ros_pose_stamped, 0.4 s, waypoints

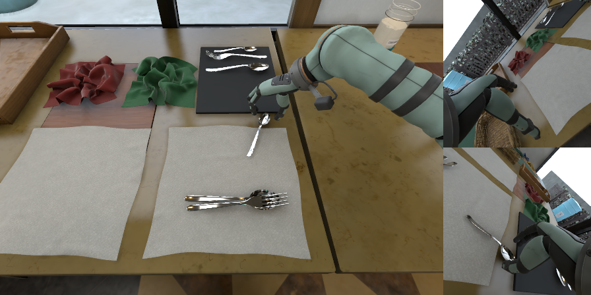R 621 -106 35, 0 1 -100, 37 93 0, 42, tips 12 12 104, 17 66 105, 4 66 105. L 345 442 186, 0 0 -100, -100 0 0, 81, tips 13 10 103, 18 -89 104, 3 -89 105. Base. Head 0 35. Camera 258 1 421, 56 0 -83, 0 -100 0
right_pose: {position: {x: 0.6208, y: -0.1059, z: 0.0349}, orientation: {x: -0.187, y: -0.982, z: -0.003, w: 0.002}}
right_gripper: {position: 0.0416}
right_thumb: {thumb_x: 0.0124, thumb_y: 0.0122, thumb_z: 0.1043}
right_index: {index_x: 0.0174, index_y: 0.0664, index_z: 0.1052}
right_middle: {middle_x: 0.0036, middle_y: 0.0664, middle_z: 0.1052}
left_pose: {position: {x: 0.3445, y: 0.4422, z: 0.1861}, orientation: {x: 0.707, y: -0.707, z: 0.000, w: 0.001}}
left_gripper: {position: 0.0806}
left_thumb: {thumb_x: 0.0127, thumb_y: 0.0103, thumb_z: 0.1033}
left_index: {index_x: 0.0178, index_y: -0.0890, index_z: 0.1043}
left_middle: {middle_x: 0.0035, middle_y: -0.0895, middle_z: 0.1053}
base: {forward: 0.0000, left: 0.0000, turn_left: 0.000}
head: {pan: 0.001, tilt: 0.618}

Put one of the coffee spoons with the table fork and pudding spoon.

right_pose: {position: {x: 0.6221, y: -0.1024, z: 0.0223}, orientation: {x: -0.191, y: -0.982, z: -0.002, w: 0.002}}
right_gripper: {position: 0.0419}
right_thumb: {thumb_x: 0.0125, thumb_y: 0.0116, thumb_z: 0.1045}
right_index: {index_x: 0.0172, index_y: 0.0657, index_z: 0.1056}
right_middle: {middle_x: 0.0039, middle_y: 0.0670, middle_z: 0.1051}
left_pose: {position: {x: 0.3446, y: 0.4423, z: 0.1860}, orientation: {x: 0.707, y: -0.707, z: -0.001, w: 0.001}}
base: {forward: -0.0001, left: -0.0002, turn_left: 0.000}
